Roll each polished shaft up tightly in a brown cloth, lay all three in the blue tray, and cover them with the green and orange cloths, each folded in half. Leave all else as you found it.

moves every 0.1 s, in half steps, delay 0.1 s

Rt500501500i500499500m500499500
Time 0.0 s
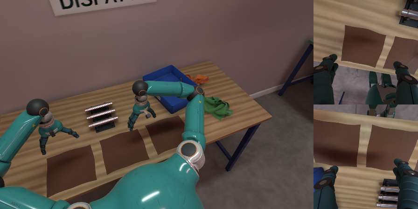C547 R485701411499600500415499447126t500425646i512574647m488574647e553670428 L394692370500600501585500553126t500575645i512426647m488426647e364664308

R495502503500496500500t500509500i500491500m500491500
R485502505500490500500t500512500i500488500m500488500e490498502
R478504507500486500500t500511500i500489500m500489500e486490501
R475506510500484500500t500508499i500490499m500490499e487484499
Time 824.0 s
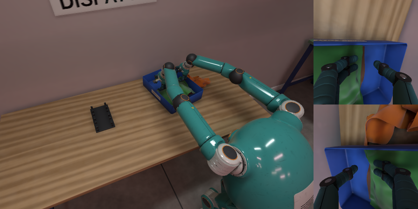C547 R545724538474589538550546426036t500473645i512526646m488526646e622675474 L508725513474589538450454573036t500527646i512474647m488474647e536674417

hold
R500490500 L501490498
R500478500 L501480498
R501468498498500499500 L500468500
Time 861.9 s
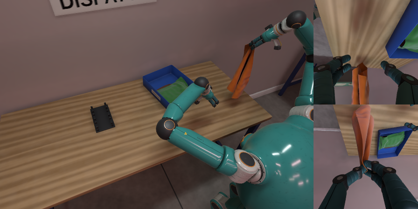C547 R634632487467581548414495450000t500494646i512503647m488502647e709634464 L582700452541582540440492579070t500544646i512457647m488457647e514662368

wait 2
R500500500500502500500
R500500500499506502500
R500500500497508503500
R500500500496510505500
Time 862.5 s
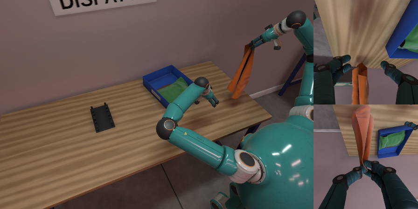C547 R634632487468581549412494452000t500494646i512503647m488502647e709634464 L582700452541582540440492579070t500544646i512457647m488457647e514662368

R500500500498512506500
R500500500496512507500
R500500500496514507500
R500500500496516507500
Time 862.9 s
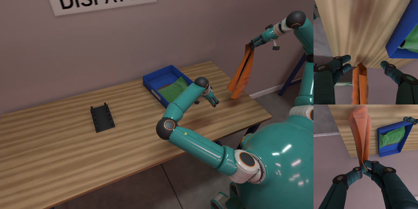C547 R634632487469581549408488462000t500494646i512503647m488502647e709634464 L582700452541582540440492579070t500544646i512457647m488457647e514662368

R498500499495518509500
R498498499494520510500
R500498500494520510500
R500500500495520509500
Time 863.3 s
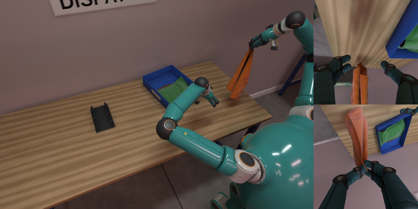C547 R634632487470581550405481474000t500495646i512503647m488502647e708634464 L582700452541582540440492579070t500544646i512457647m488457647e514662368

R500500500494522510500
R500500500494522510500
R500500500494524510500
R500500500492524512500
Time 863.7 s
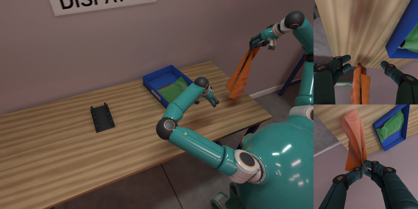C547 R634632487473581551404472493000t500495645i512503647m488502647e707633464 L582700452541582540440492579070t500544646i512457647m488457647e514662368

R500500500494524513500e500492494
R500500500495524512500
R500498500492524512500
R498500499492524512500
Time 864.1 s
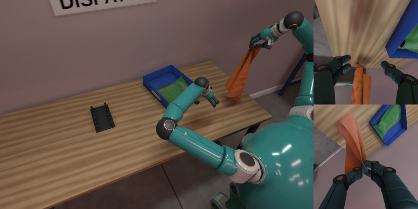C547 R634632487474582552408463512000t500495645i512503647m488502647e707632463 L582700452541582540440492579070t500544646i512457647m488457647e514662368

R498500499492524512500
R500500500494524510500
R500500500494524510500
R500500500495524512500
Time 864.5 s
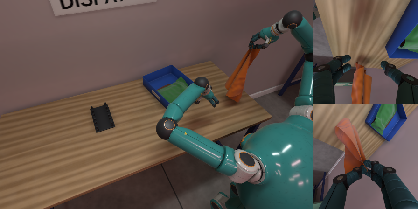C547 R634632487477582552415457531000t500495645i512503647m488502647e705631463 L582700452541582540440492579070t500544646i512457647m488457647e514662368

R500500500495522512500
R500500500494520510500
R500500500494520510500
R500500500495520509500
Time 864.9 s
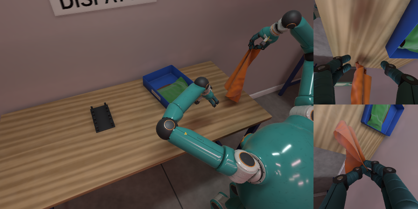C547 R634632487478583552424453544000t500495645i512503647m488502647e705631463 L582700452541582540440492579070t500544646i512457647m488457647e514662368

R500498500495518509500
R500498500495518509500
R500500500496516507500
R500500500496514507500
